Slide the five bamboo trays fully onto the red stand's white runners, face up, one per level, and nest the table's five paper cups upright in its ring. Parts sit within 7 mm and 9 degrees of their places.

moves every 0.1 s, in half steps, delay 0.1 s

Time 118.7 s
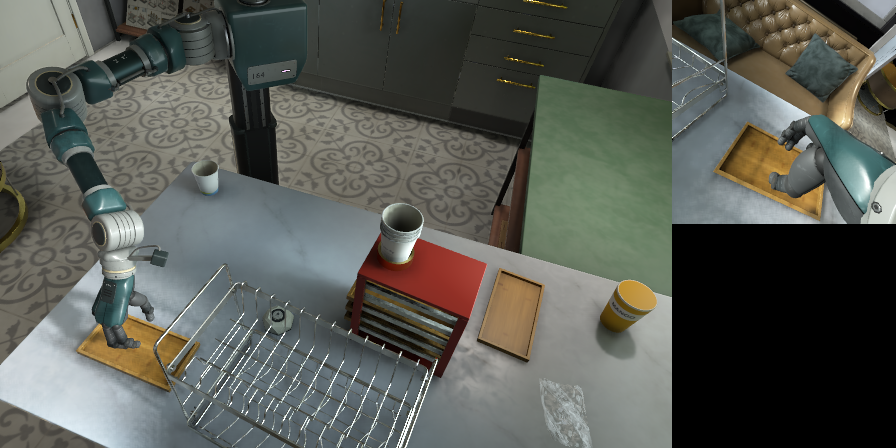C547 R406714371522597508463516408042t515518624i524576625m506575625r490540566l479539559e364632458

R419538456513496503500
R444540470511496502500
R466536484509498502500
R487522497
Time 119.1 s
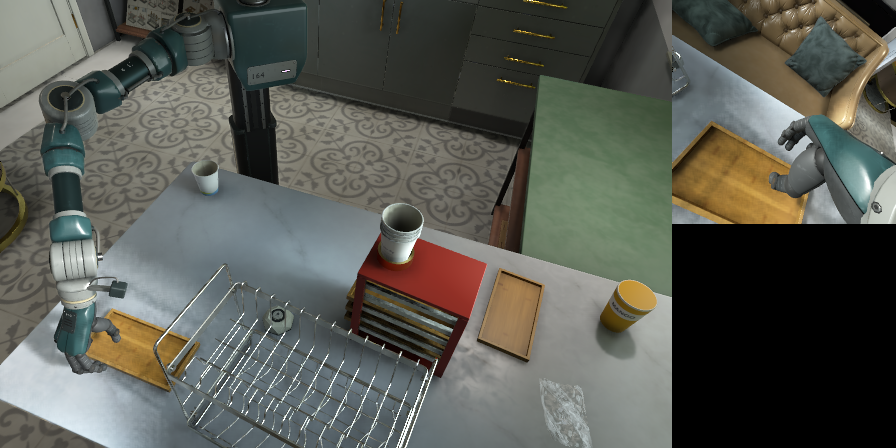C547 R392722363521596517465523409042t515518624i524576625m506575625r490540566l479539559e370637454

R496506502502500501500
hold
hold
hold
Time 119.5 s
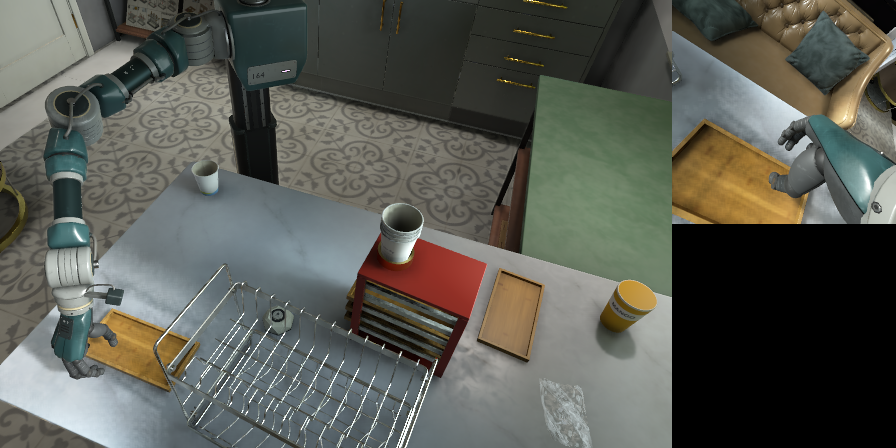C547 R390724363520596518465525410042t515518624i524576625m506575625r490540566l479539559e372639453

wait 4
R502508504t500505500i500495500m500495500
R503520505
R503534505t500505500i500495500m500495500
R503538505t500504500i500495500m500495500
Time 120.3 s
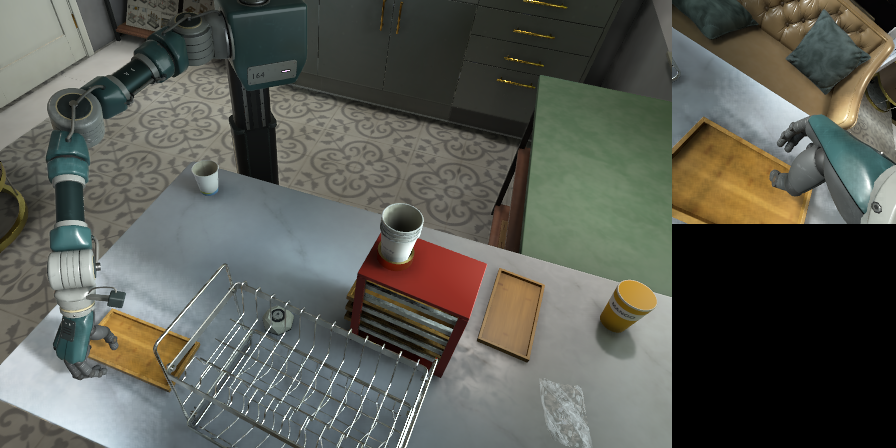C547 R391726363520596518465525410034t515522624i524571625m506571625r490540566l479539559e373640453

R502536504502498501500t500504500i500495500m500495500
R502526504t500504500i500495500m500495500
R502514504t500504500i500495500m500495500
Rt500504500i500495500m500496501
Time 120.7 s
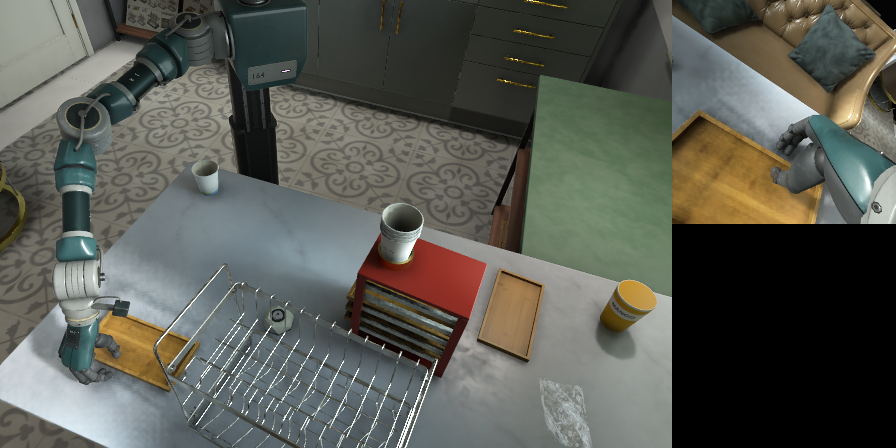C547 R390733363519596519466525409024t515526624i524565625m506564625r490540566l479539559e376644451

R503504508500500500500t500504500i500495500m500497501
Rt500504500i500495500m500496501
R502504507t500504500i500495500m500496501
Rt500505500i500495500m500496501
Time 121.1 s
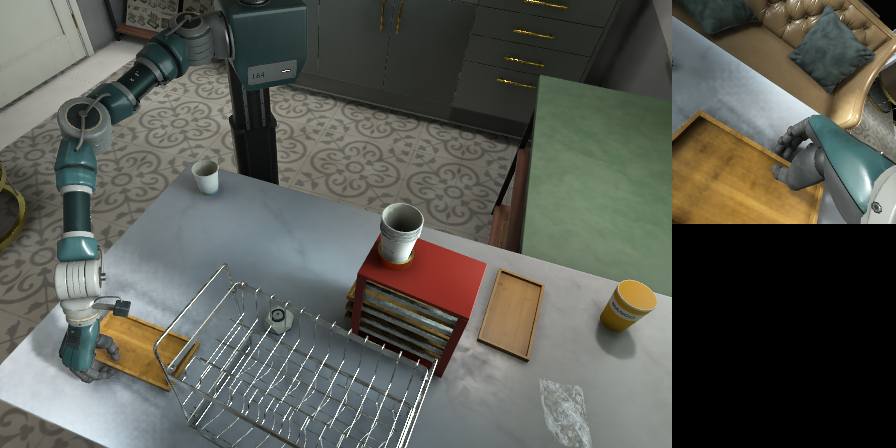C547 R391733363519596518466524409013t515531624i524559625m506558625r490540566l479539559e376644451

Rt500505500i500495500m500496501
Rt500505500i500495500m500496501
Rt499500500i500495500m500501500
Rt501509498i499497499m500498499
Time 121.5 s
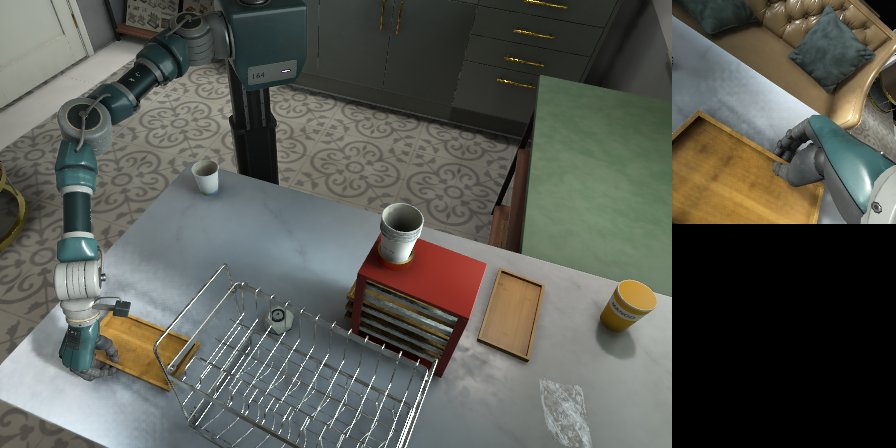C547 R390733363519596518466524409005t515534625i524554626m506554625r490540566l479539559e376644451

Rt502523491i497492496m499492495r500500498l500501498
Rt504535483i496487492m499486492r500500497l501500497
Rt505536481i496484492m499485491
Rt505535482i496483492m499484491r500500497l501501497
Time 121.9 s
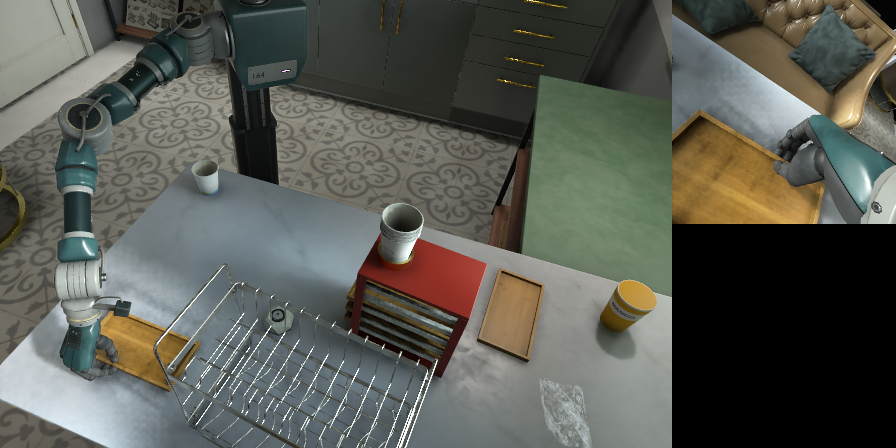C547 R391733363520596519466525409002t515537624i523553625m505553624r491540564l479539557e376644451

Rr499500497l501500498
Rl500500498
Ri492485493r500500497l500500498
Rl501499500
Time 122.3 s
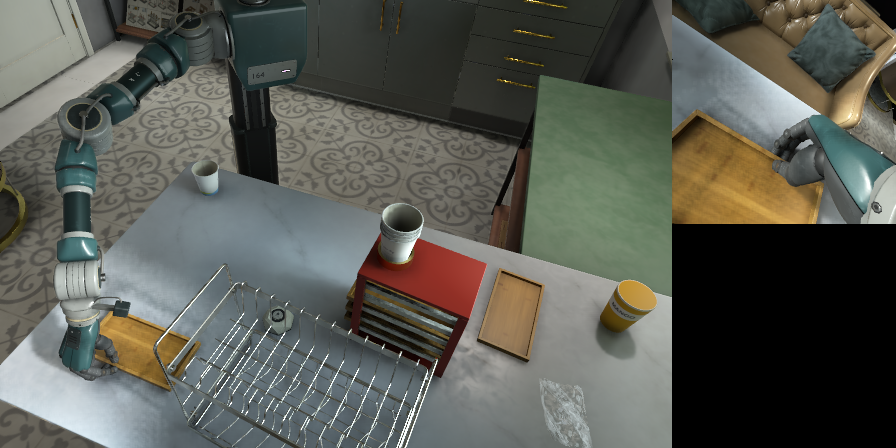C547 R390733363519596519465525409001t517536624i528552625m508553624r490540561l479539555e376644451

Rt502530486
hold
hold
Ri492487494
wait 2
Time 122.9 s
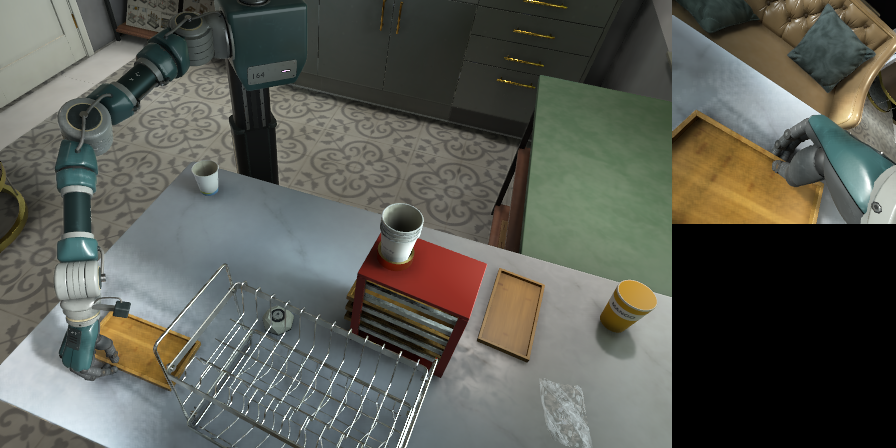C547 R390733363519596519465525409002t517535624i527552625m508552624r491540559l480538554e376644451

hold
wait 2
R502482504
R500464506
R500444503
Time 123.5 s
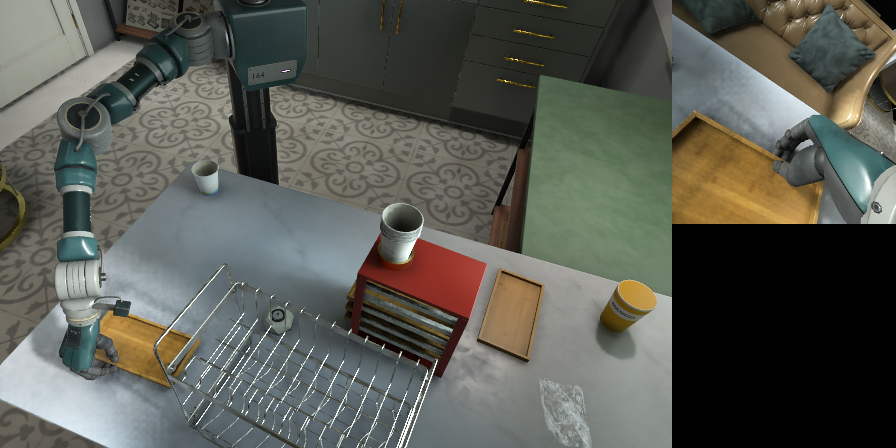C547 R390732363519596519466525409002t516536624i526552625m508553624r491540559l480538554e376644451

R500436506
R502442504e489470504
R503456505
R502476504
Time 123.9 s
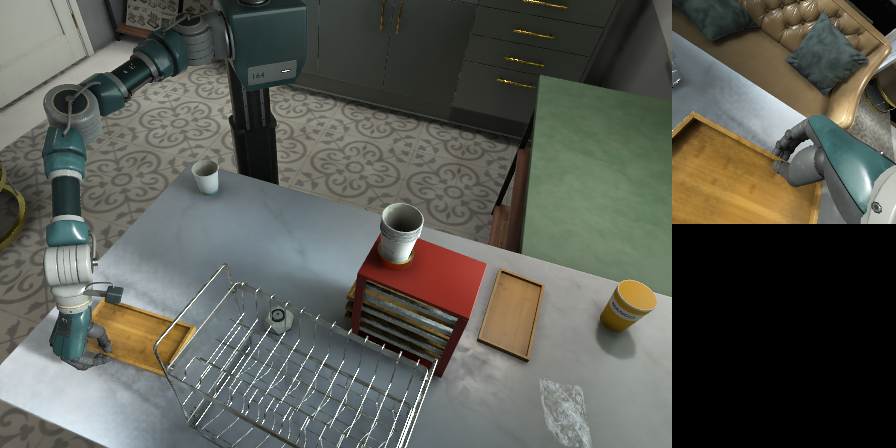C547 R390721363519596519466524409001t516536624i526552625m508553624r491540559l480538554e372638453

hold
hold
hold
hold
R514492520
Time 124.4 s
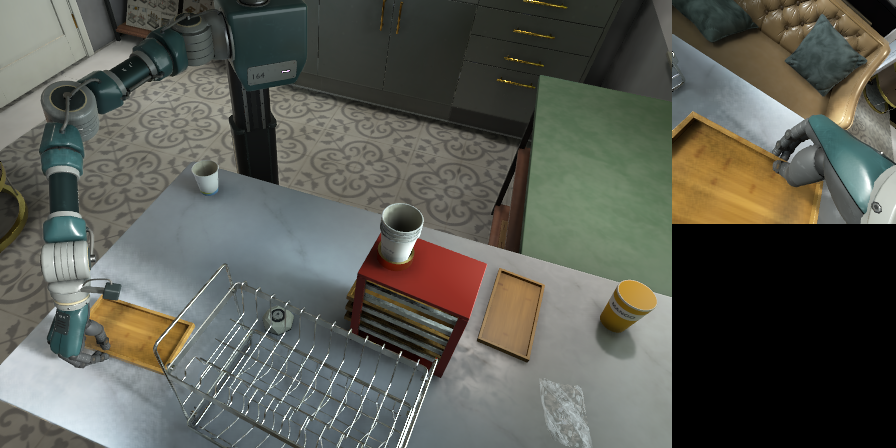C547 R390719363519596519466525409001t516536624i526552625m508553624r491540559l480538554e371636453

R530486539
R547476562
R558472577502500501500
R568468586
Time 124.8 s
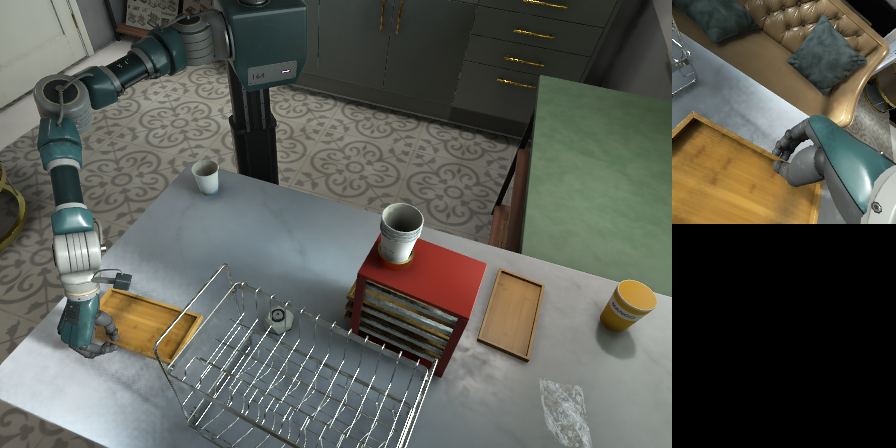C547 R395717369519596519466525409001t516536624i526552625m508553624r491540559l480538554e366633457

R574468588
R577468588
R580466588502500501500
R583466585502502501500e495488506
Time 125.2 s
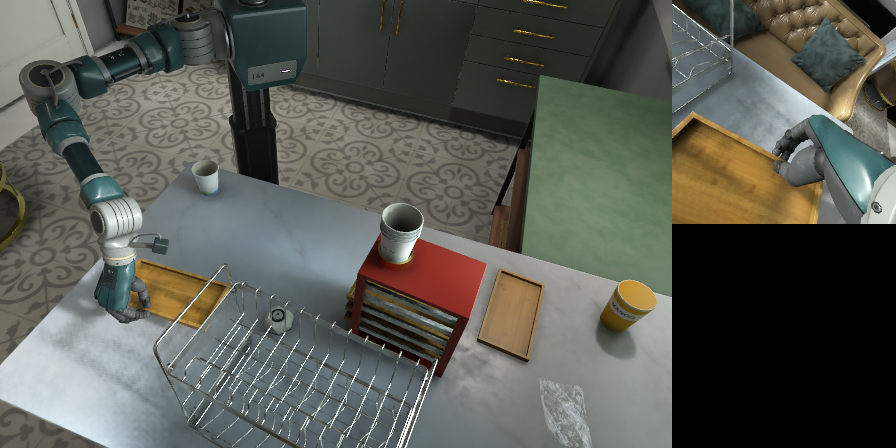C547 R409711386518596519465524409001t516536624i526552625m508553624r491540559l480538554e359630462

R588464579
R593462567500504500500
R599462557499506502500e539486467
R605462544499508502500e554482456
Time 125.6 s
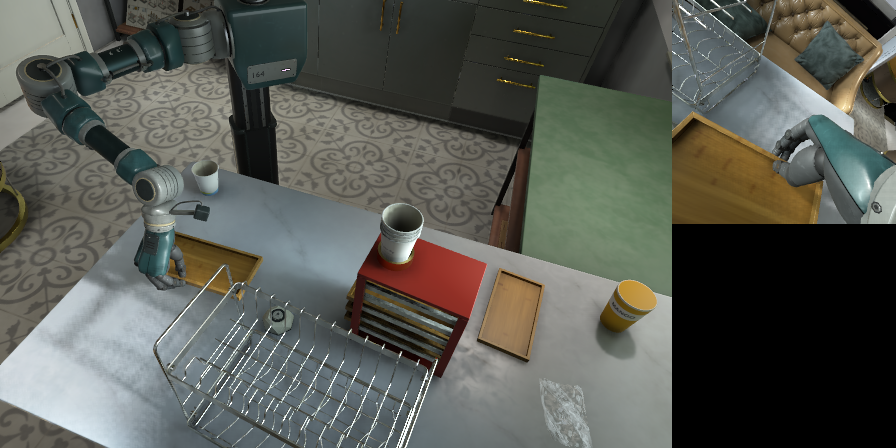C547 R426704401518597518463524410001t516536624i526552625m508553624r491540559l480538554e360628462

R610462535499510502500e571478448
R612464526499510502500e584482446
R612464523500508503500
R615466517500506503500
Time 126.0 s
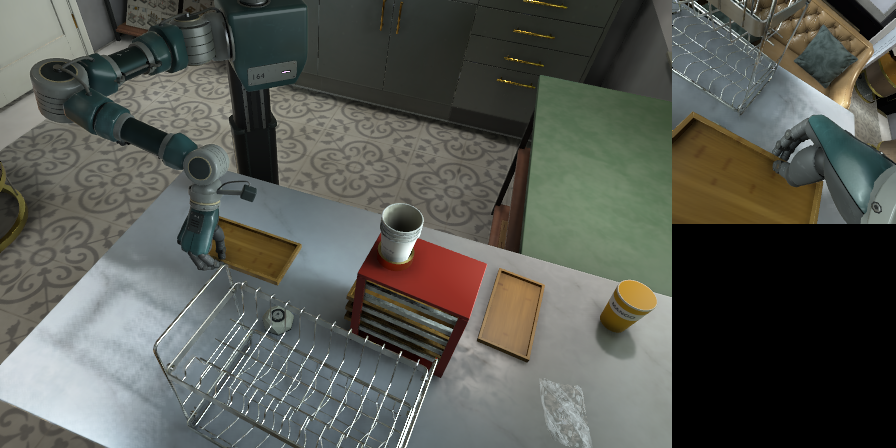C547 R447697408517597516457522412001t516536624i526552625m508553624r491540559l480538554e373624452

R614470512502504501500
R611478501500504500500
R600484491
R578490486500502500500
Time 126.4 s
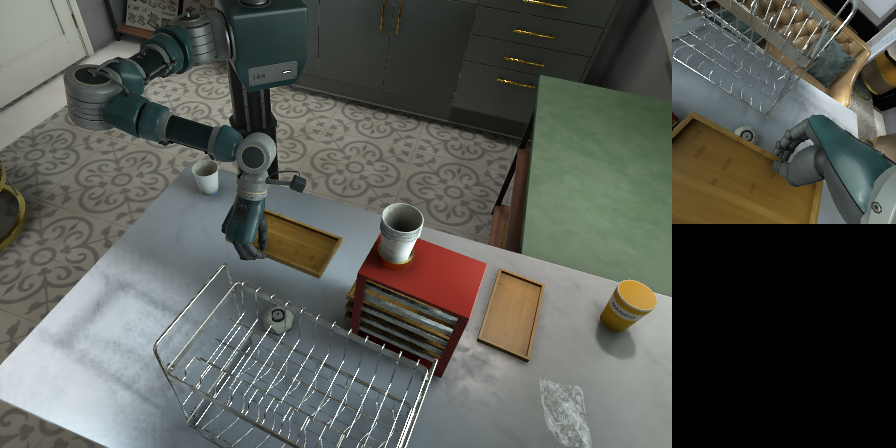C547 R469691409516597515454521414001t516536624i526552625m508553624r491540559l480538554e393621443

R551494486
R525496493
hold
hold
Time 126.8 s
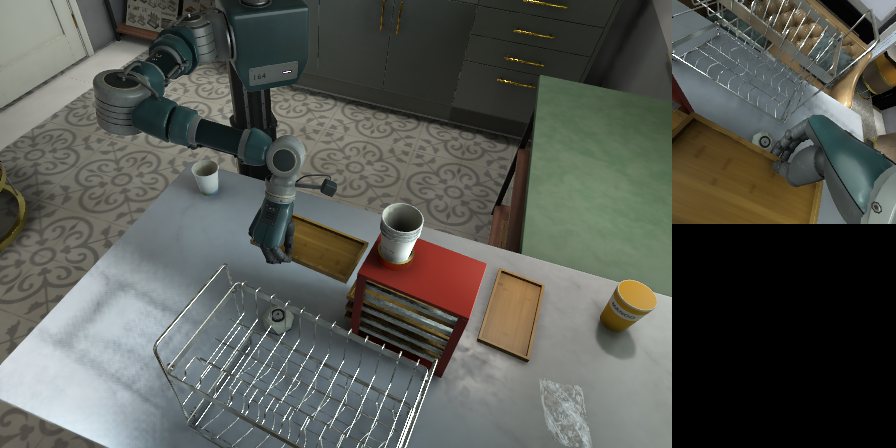C547 R481690406516597515453521414001t516536624i526552625m508553624r491540559l480538554e405621440

hold
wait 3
R502500501
hold
hold
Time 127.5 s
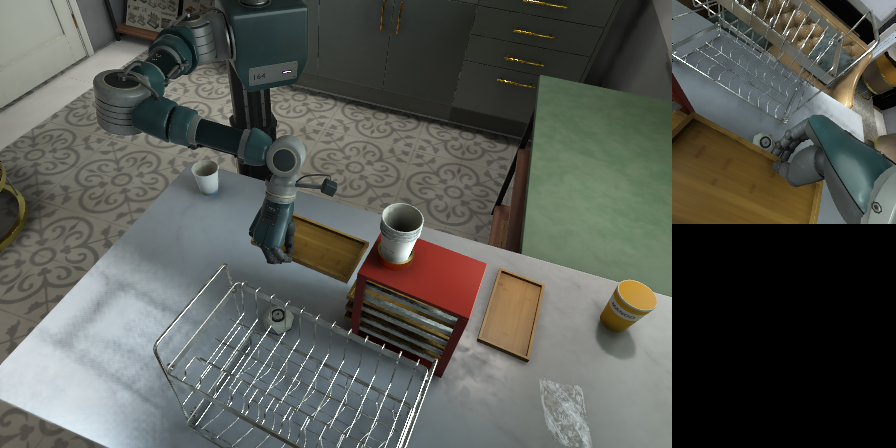C547 R481690406516597515453521414001t516536624i526552625m508553624r491540559l480538554e405621440

hold
R511500496500502500500
R522500490501502498500
R530500487
R536500486
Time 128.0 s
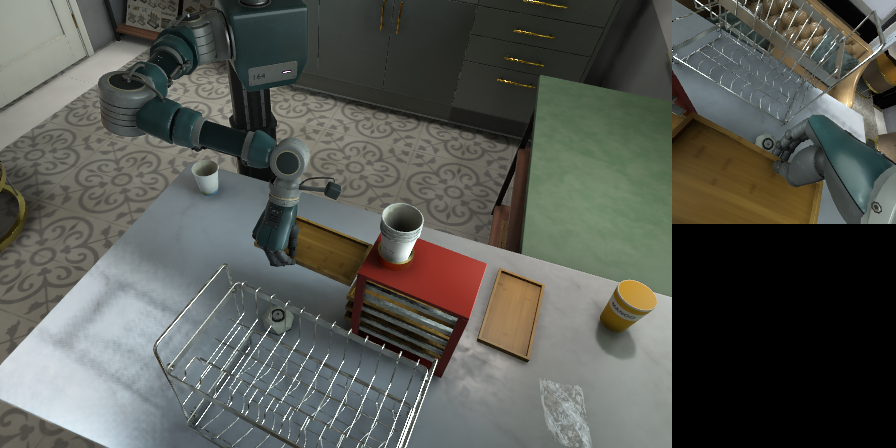C547 R484691405517597516452522415001t516536624i526552625m508553624r491540559l480538554e407621440

R540496484
R547494480499502502500
R552494476497502500500
R556500475497500497500
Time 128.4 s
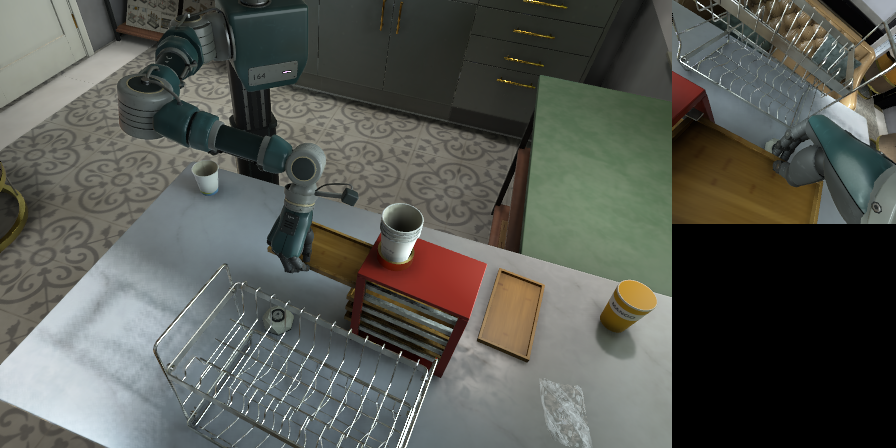C547 R492690400517597515452522415001t516536624i526552625m508553624r491540559l480538554e415622439

R551502478495500490500
R544504483492500482500
R541502483488500474500
R544504480484500470500
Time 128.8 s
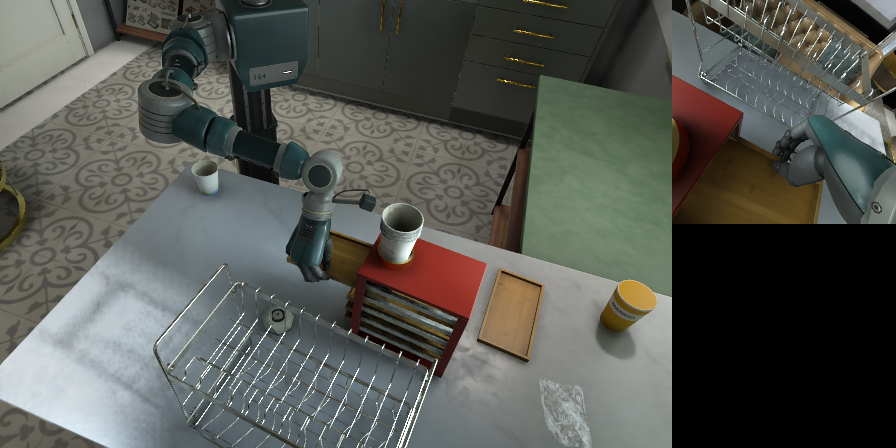C547 R502691395524596512453522414001t516536624i526552625m508553624r491540559l480538554e424624439

R547506480483500467500
R547508482485500468500
R536504486487500475500
R525502493490500481500l500499500
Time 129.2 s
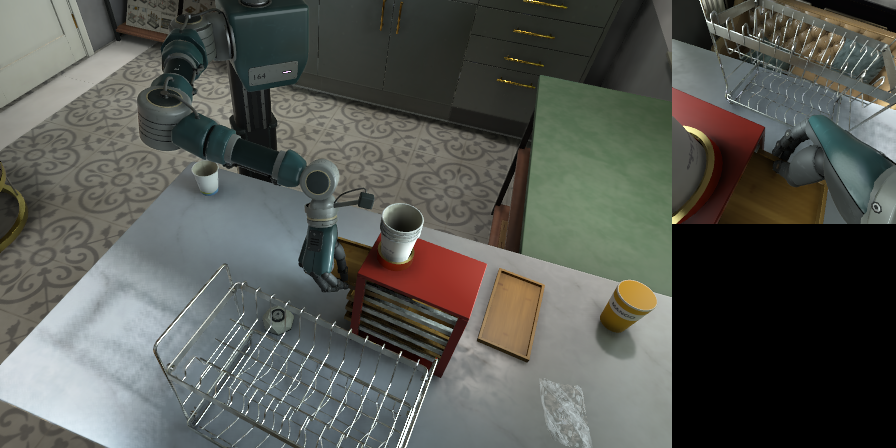C547 R512692390544590502458523412002t516536624i526552625m508553624r491540559l480538554e423628439

R513500498
R504498501
R500498503498500499500
R502498504
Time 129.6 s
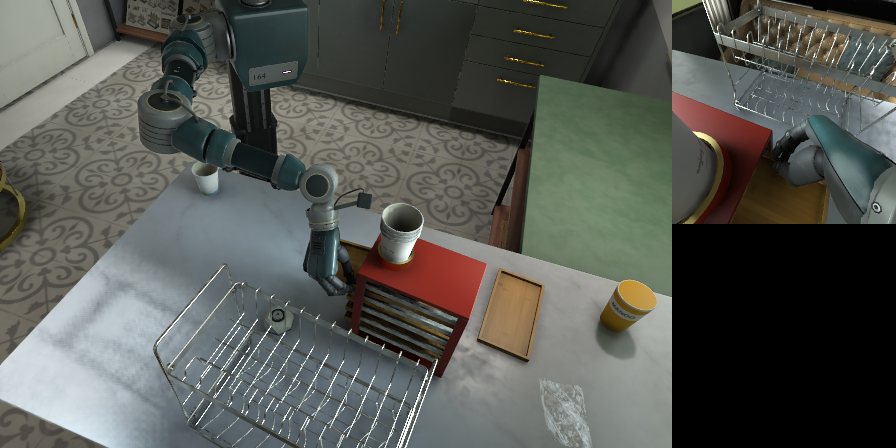C547 R514693389549587500459522411002t516535624i526552625m508553624r491540559l479537554e423630439

hold
Rt501516494i497493497m498492496
Rt499500500i500499500m500499500
Rt500499500i500501500m500501500
Rt500499500i500502500m500502500
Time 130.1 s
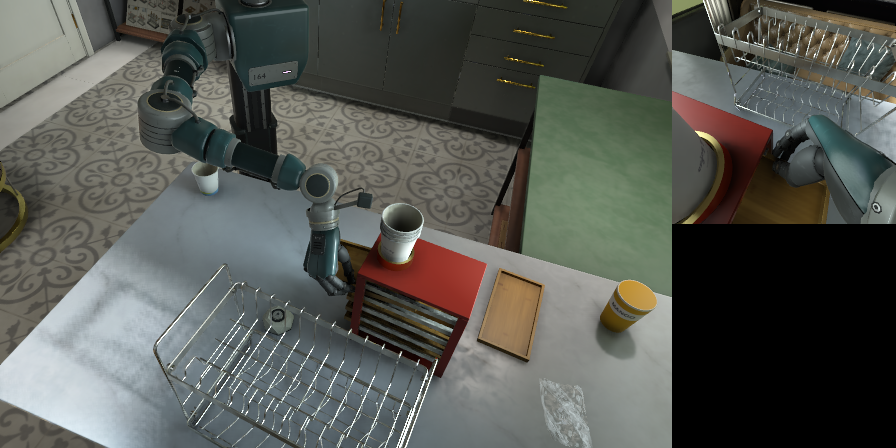C547 R514693389549587499459522411003t516534625i525552625m508552624r491540559l479537554e423630439

Rt500499499i500503500m500503500
Rt500499499i500503500m501503500
Rt500494499i500510500m500510500r500500502l500500501
Rt500495500i500510500m499510501l500501503
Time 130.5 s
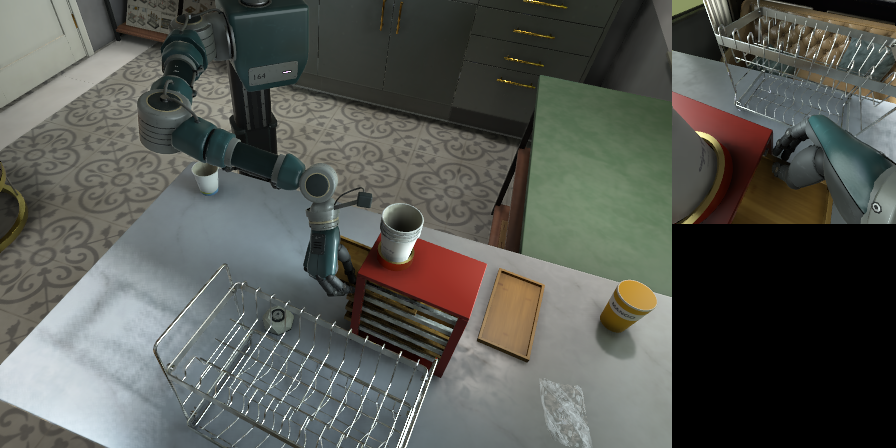C547 R514693389549587499459522411008t516532624i526555625m508555624r491540559l479537554e422630439

Rt499497500i499508500r499501504l500500503
Rr499500504
R499494504499500502500i498502500m499501500r500500504l500500501
R493486508497500503500r500500502l500501501
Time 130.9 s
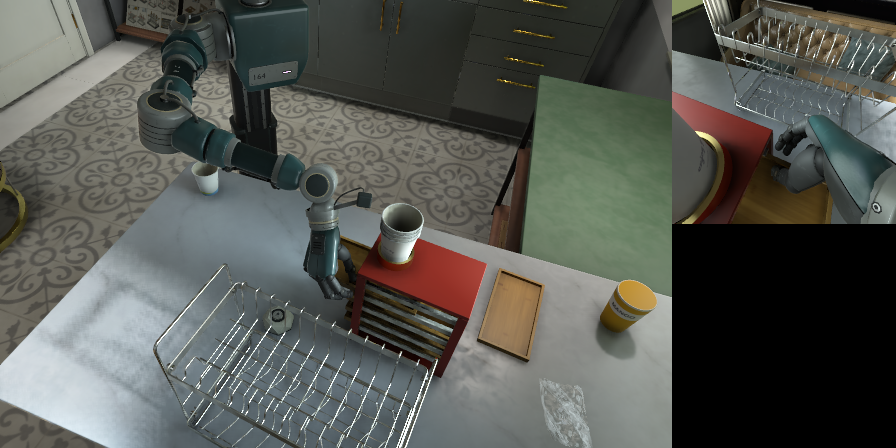C547 R514693389549587499459522411022t515528624i525564625m507565625r490541563l479538557e422630439

R480474517493502505500m499500500r500500502
R460464534490502505500
R446466553488502508500l500501501
R440478572488502508500e445474502
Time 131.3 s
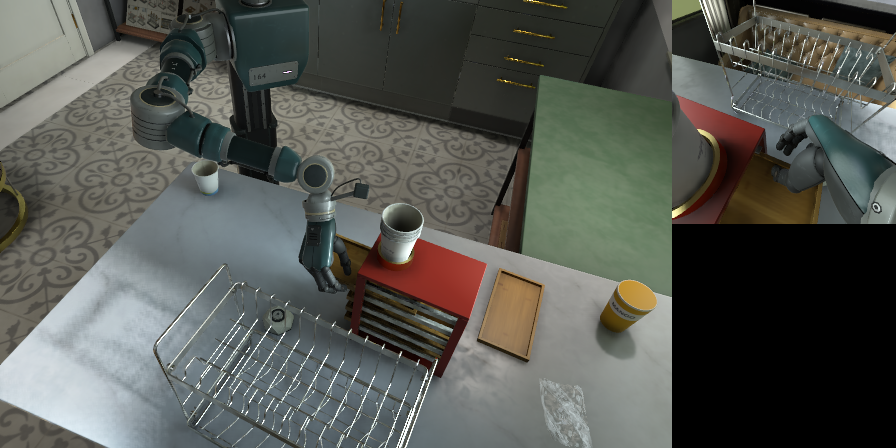C547 R510688392547588495458518411023t515528624i523566625m506565625r490540565l478538558e418627439

R442498585488502508500e449484504
R445514590489500506500e456494505
R458536582489500509500
R481548565489502509500
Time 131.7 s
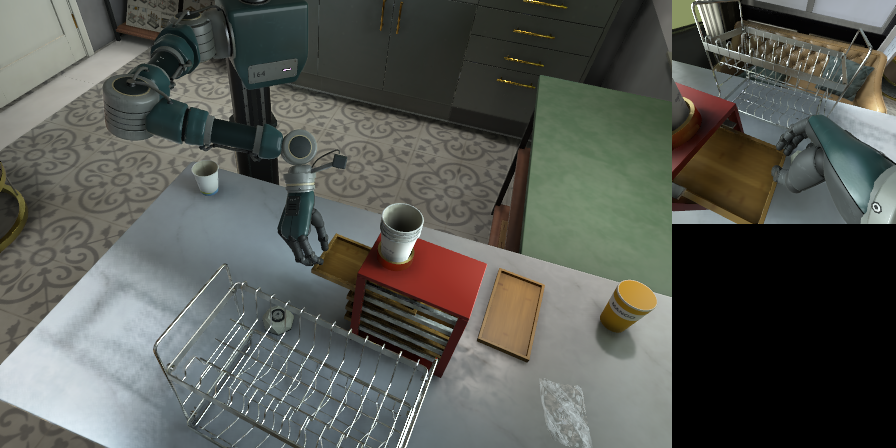C547 R498687407542590487457508410022t515528624i523566625m506565625r490540566l478539559e408623440

R508548539492502506500
R532530509496500505500
R542512486
R545500478
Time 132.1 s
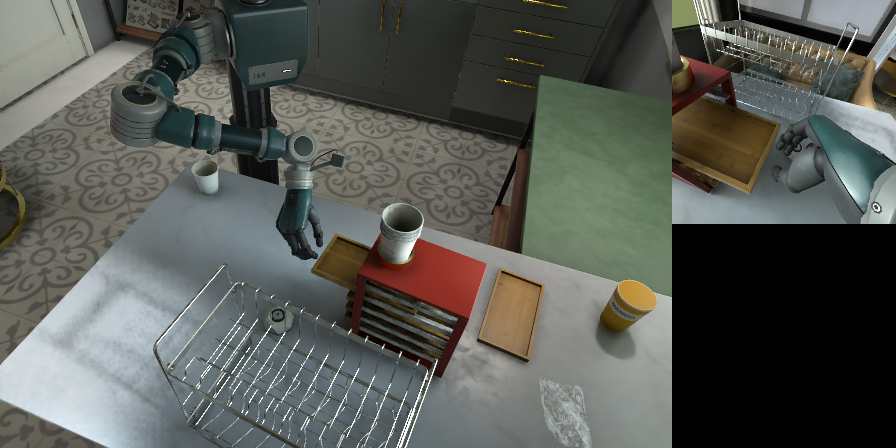C547 R498695415538591482456501410022t515528624i523566625m506565625r490540566l478539559e412627439

R545498481
R547496482
R545496481
R543496481
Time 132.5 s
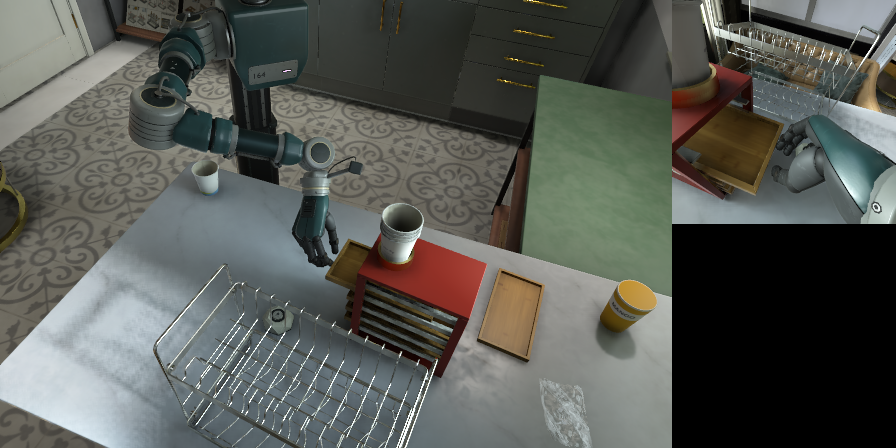C547 R506695410538591482456501410022t515528624i523565625m506565625r490540566l478539559e420628439

R540496500
R542496531
R541496541
R534498524
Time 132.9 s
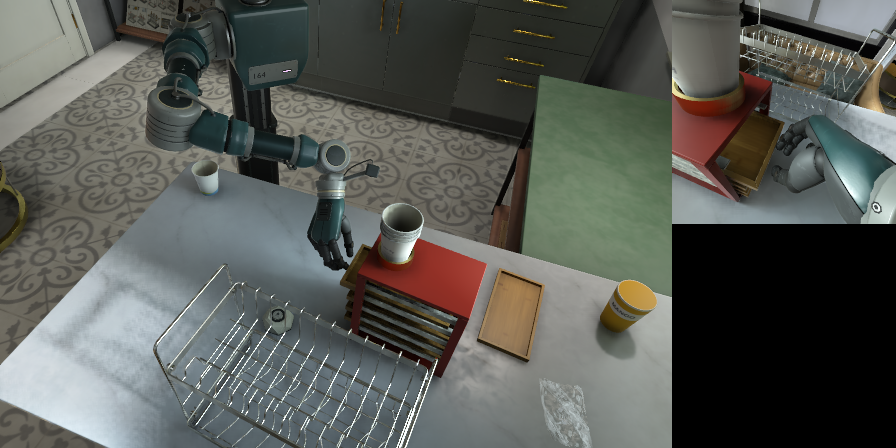C547 R515695410538591482456501410022t515528624i523566625m506565625r490540566l478539559e428628439

R523498501
R512500495
R505498497
hold
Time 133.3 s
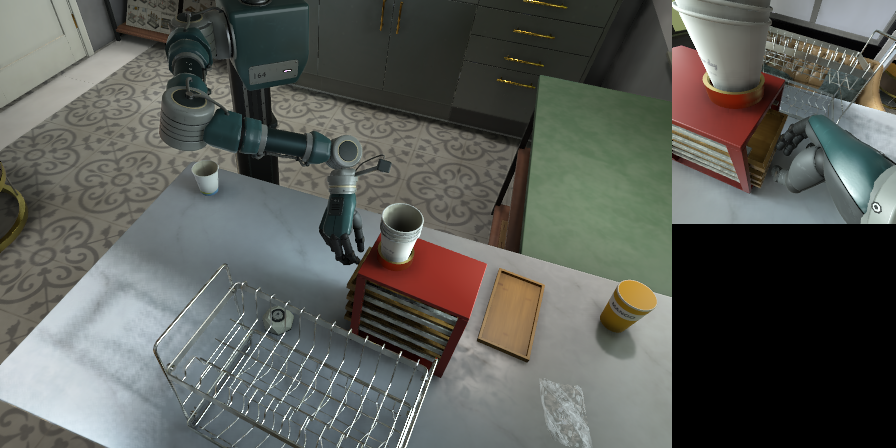C547 R520695412538591482456501410022t515528624i523566625m506565625r490540566l478539559e433629440

R503498503
hold
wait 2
R485490511t500496500i500504500m500504500
R471482518t500491500i500509500m500510500
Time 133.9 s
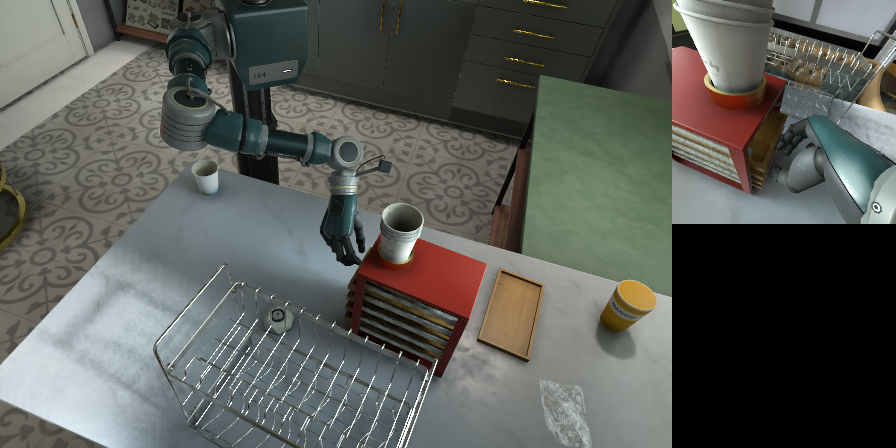C547 R520695412538591482456501410022t515528624i523566625m506565625r490540566l478539559e433629440

R463476521500502500500t500491500i500509500
R466480521500504500500
R478488516502510501500
R491496513505518504500
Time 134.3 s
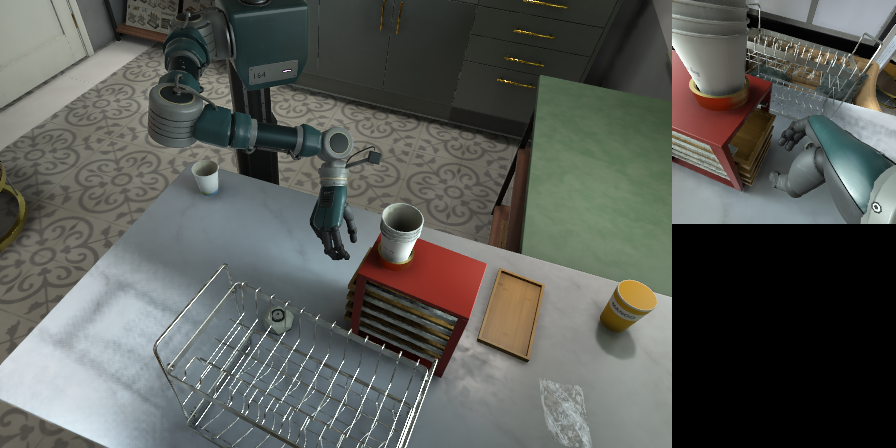C547 R514691415538591481455501411040t515519624i523575625m506575625r490540566l478539559e427626439

R504506514509526505500
R513518519510532504500
R520536525512536505500
R526550534513536503500
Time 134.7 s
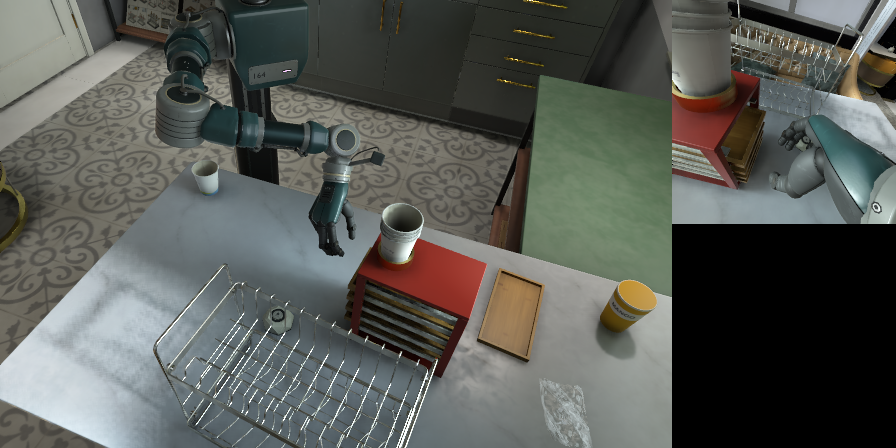C547 R513692417533592480441504419042t515519624i523575625m506575625r490540566l478539559e432628440

R530558542513536501500
R530562547513536501500
R527558548513536501500
R523550544511536499500
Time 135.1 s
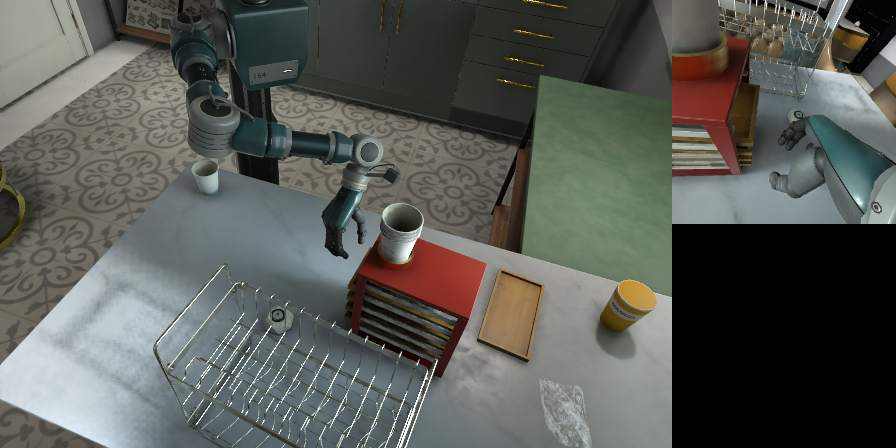C547 R518703425527595481423509437042t515519624i523575625m506575625r490540566l478539559e446636444

R518542537510536498500
R515536534508532499500
R512526526508524499500
R508516518506516500500
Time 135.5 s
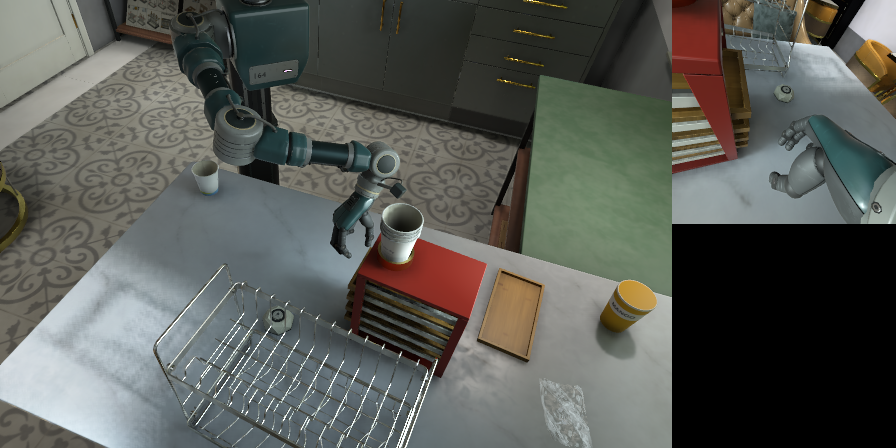C547 R522712432522596482410513458042t515519624i523575625m506575625r490540566l478539559e455644449

hold
R502502504
hold
hold
B500502499
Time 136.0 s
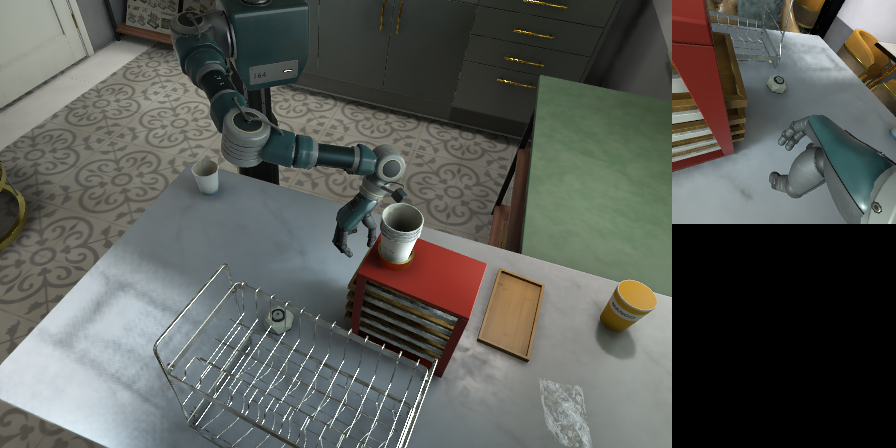C547 R523715435521596483407515465042t515519624i523575625m506575625r490540566l478539559e457646451

B501507497
B503513495
R502500504500502500500 B505521492
B506528489
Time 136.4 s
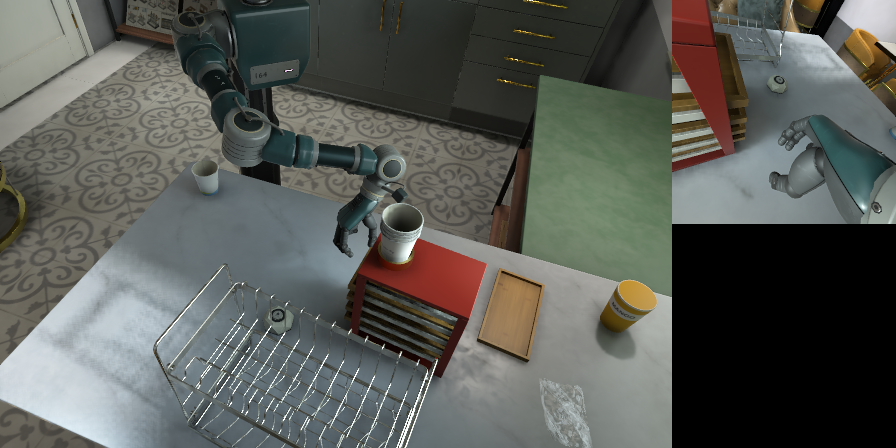C547 R524715434521596483407515466042t515519624i523575625m506575625r490540566l478539559e459646451

B507535486
B509541484
R500498503 B510547481
B512552479
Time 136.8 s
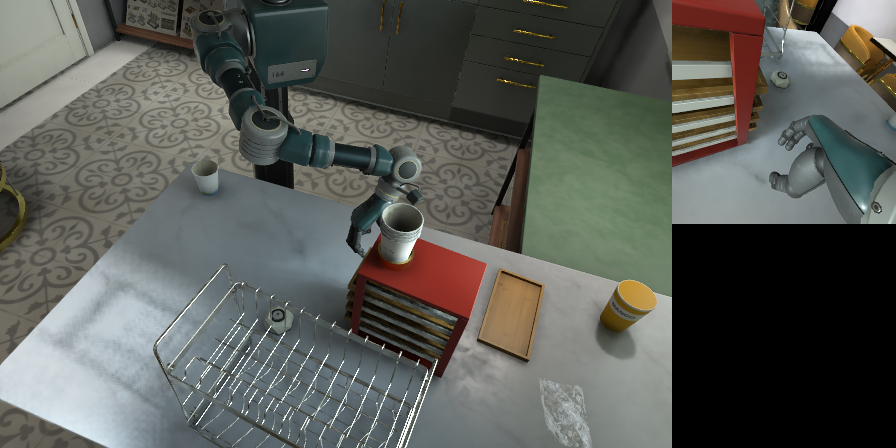C547 R533715435521596483406515470042t515519624i523575625m506575625r490540566l478539559e468647453

B513557477
B514561476
B514564474
B515566473
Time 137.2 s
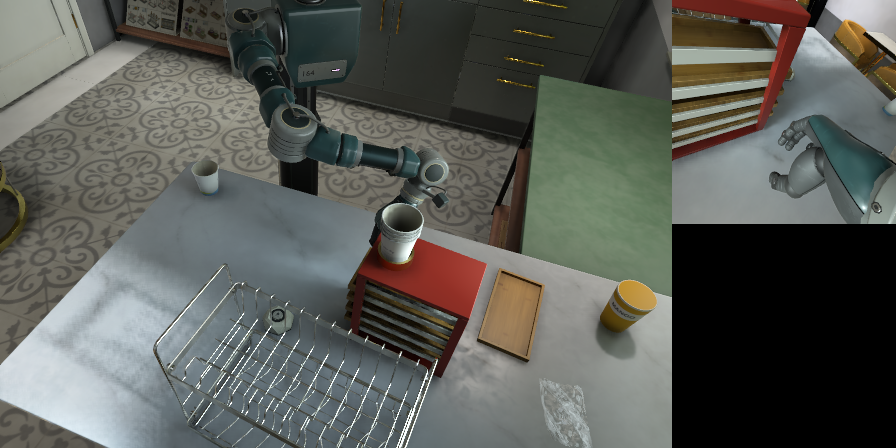C547 R548715433520596481404515476042t515519624i523575625m506575625r490540566l478539559e484647456

B516569472
B516570472
B516571471
B516570472
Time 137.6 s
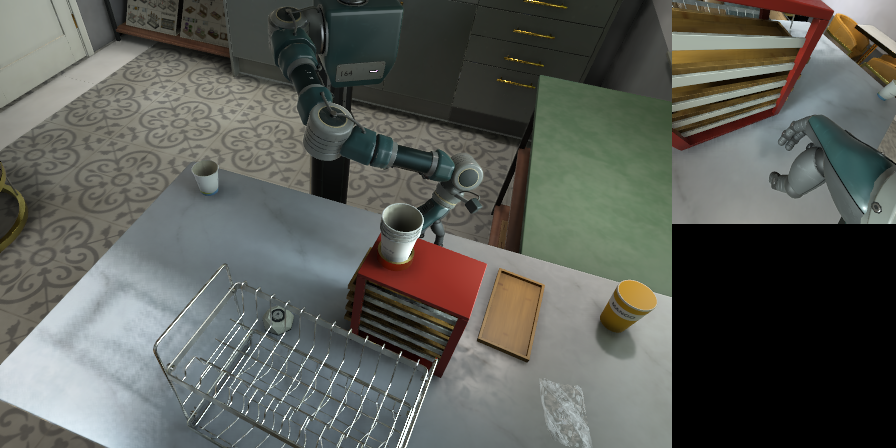C547 R566715431518596480403515483042t515519624i523575625m506575625r490540566l478539559e504647459

B516570472
B516568473
B515565473
B514561475
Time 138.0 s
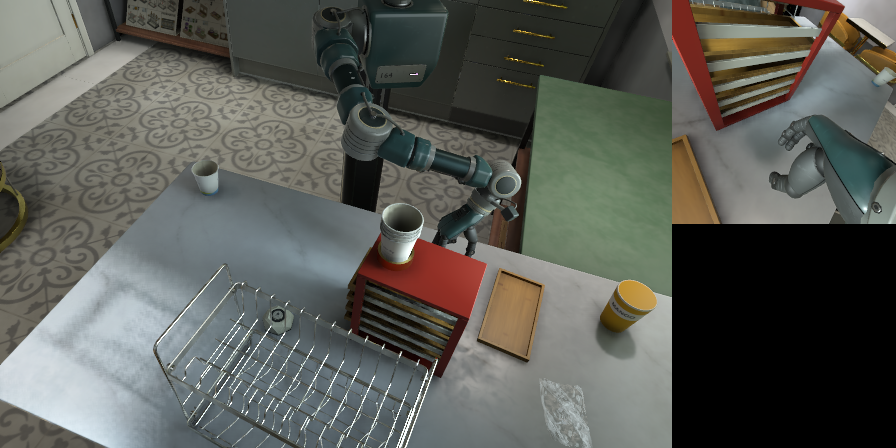C547 R585715427516596478401515491042t515519624i523575625m506575625r490540566l478539559e525647459

B513558476
B512554478
B511549480
B509542483
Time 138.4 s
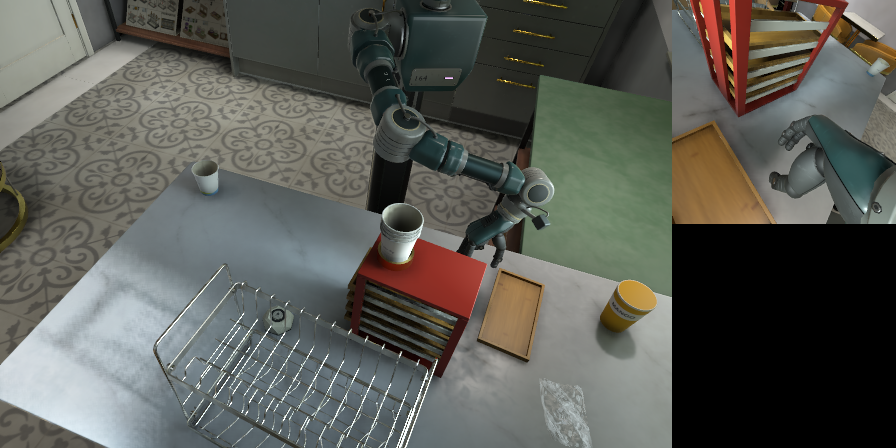C547 R600715422515596477401515498042t515519624i523575625m506575625r490540566l478539559e542647459

B508536486
B506530488
B505524491
B503516493
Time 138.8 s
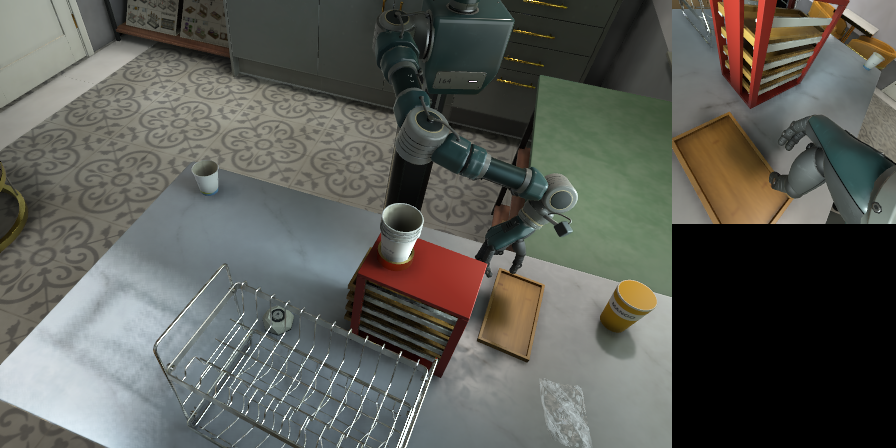C547 R609715419514596477401515502042t515519624i523575625m506575625r490540566l478539559e553647458

B502509496
hold
hold
hold
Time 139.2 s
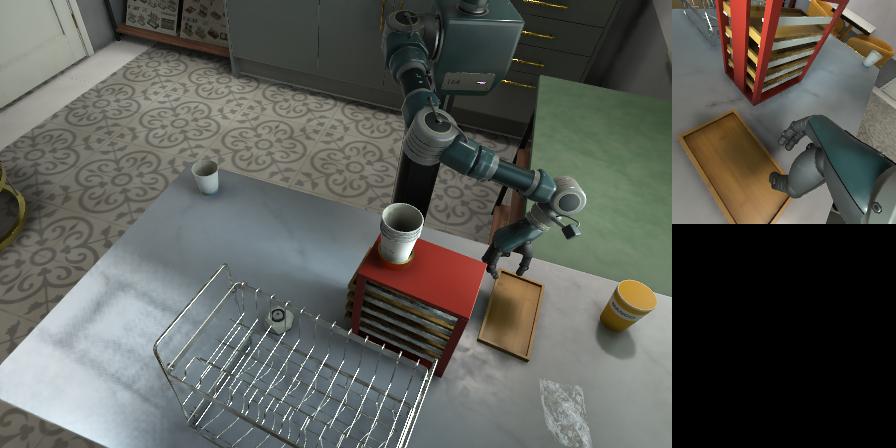C547 R612715418513596477401515503042t515519624i523575625m506575625r490540566l478539559e557647457

hold
hold
hold
R497504500501506498500
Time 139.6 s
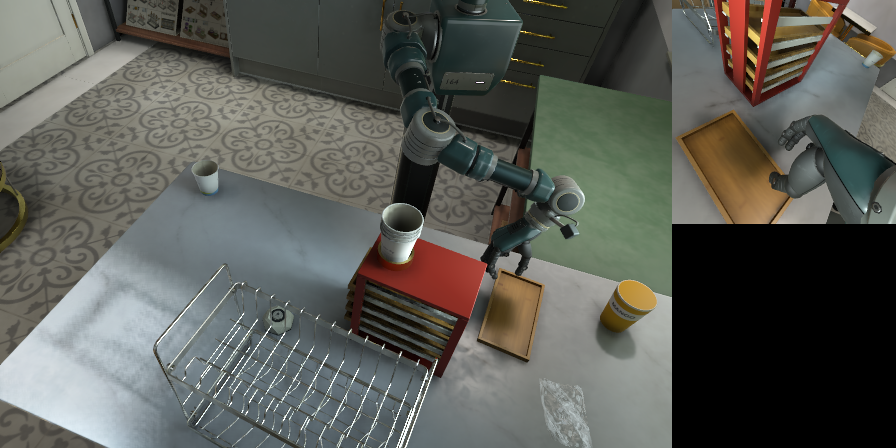C547 R612715418514596477401515503042t515519624i523575625m506575625r490540566l478539559e556647457

R494510498502514494500
R491520495504522490500
R490524494505526488500
R488526495505526488500
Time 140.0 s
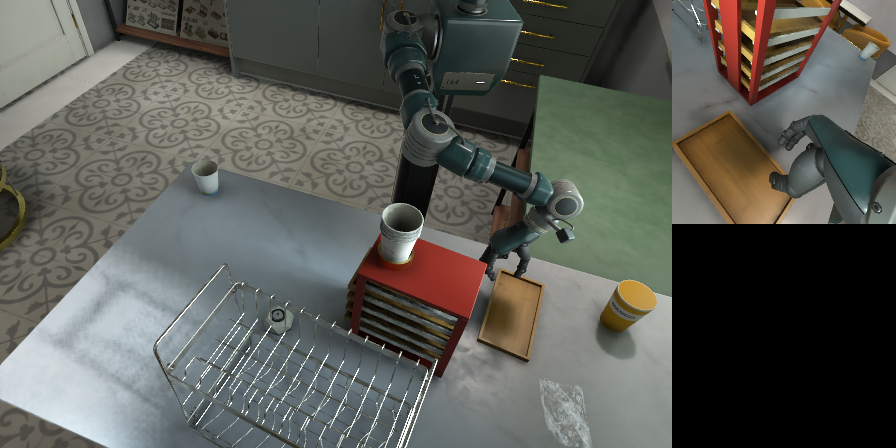C547 R611717417515596477402518512042t515519624i523575625m506575625r490540566l478539559e556648458

R490522496505524491500
R493516499508526494500
R497510500508528497500
R499510502505524497500
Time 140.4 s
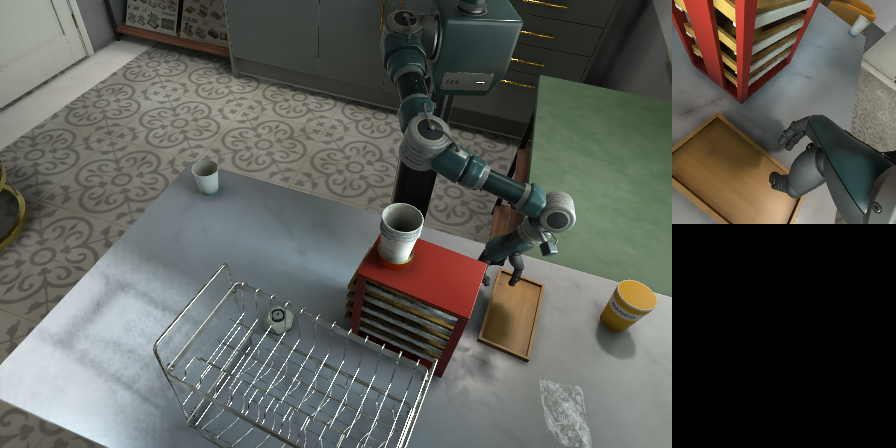C547 R609721416517596478407523530042t515519624i523575625m506575625r490540566l478539559e556652459

R500512503504518498500
R500508503
R500502503
hold
